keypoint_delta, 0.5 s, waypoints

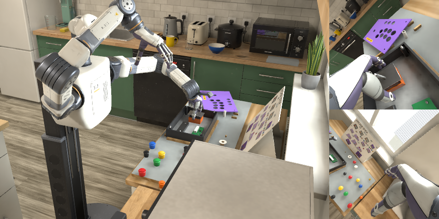R -34 378 1125, 0 100 0, 100 0 -5, 96, tips 15 -12 123, 21 106 124, 4 106 125, -13 107 122, -28 104 102. L 197 829 1598, -1 100 0, -37 0 -93, 81, tips 15 1 125, 24 -95 126, 7 -95 126, -10 -42 58, -21 -40 53. Camera 897, 1 45 89, 100 -2 0

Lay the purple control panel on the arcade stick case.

R500500500 L509426511495500488509498515t500509499i500493500m500491500r500501506l501501505
